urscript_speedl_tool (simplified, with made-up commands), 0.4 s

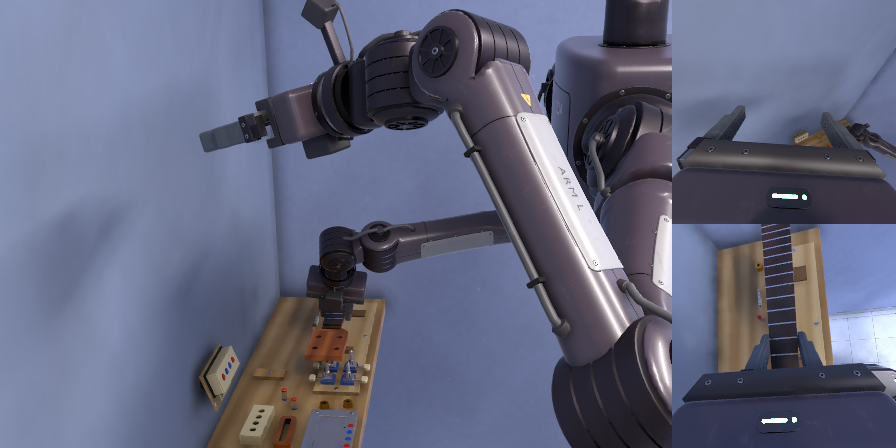R -21 665 1453, -4 84 54, 98 13 -12, 39. L -91 163 831, -71 29 64, 66 -5 75, 110. Base. Camera 1592, -1 31 95, 100 3 0

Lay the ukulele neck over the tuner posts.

right: speedl(in_tool([-0.008, 0.053, 0.012, 0.00, 0.00, 0.00]), a=5)
right: rq_move(255)
left: speedl(in_tool([0.000, 0.000, 0.000, 0.00, 0.00, 0.00]), a=5)
left: rq_move(0)
set_base([0.000, 0.000, 0.000])
